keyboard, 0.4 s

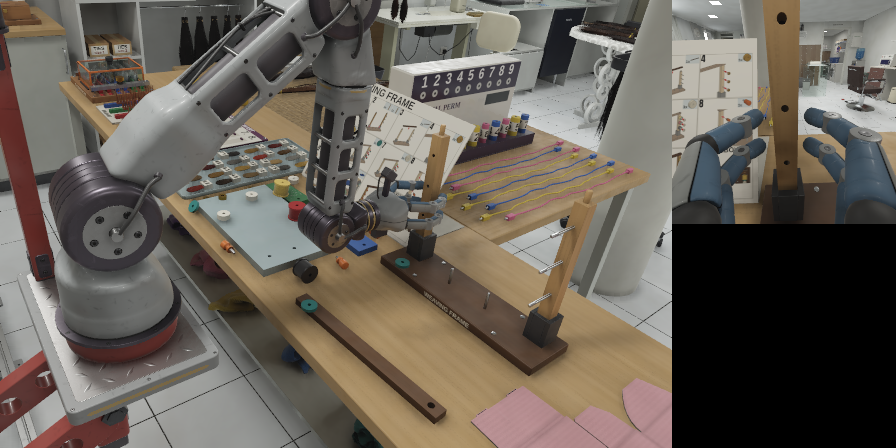R 224 496 961, 81 4 59, 59 0 -81, 42, tips 18 -29 147, 18 29 146, -18 29 147, -18 -29 147. Base. Camera 648, 4 51 86, 100 -8 0

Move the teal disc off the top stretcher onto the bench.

> a10 r1 s8
